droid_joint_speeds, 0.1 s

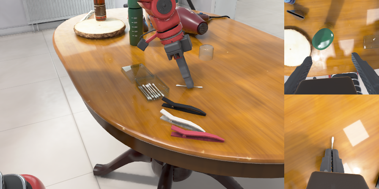R joints -30 19 20 3 10 -20 29, 729 -247 14, 31 -21 -93, -57 -82 0, 1. L joints -45 33 26 4 -9 -37 -9, 683 107 297, 0 0 -100, 0 -100 0, 80. Torso joints 734. Camera 342 -860 422, 31 79 -53, 92 -38 -3

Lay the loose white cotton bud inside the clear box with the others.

[-0.20, -0.04, 0.14, 0.09, 0.16, -0.12, 0.08, 1.00, -0.02, 0.00, 0.01, 0.00, 0.00, 0.00, -0.01, 0.00, 0.000]
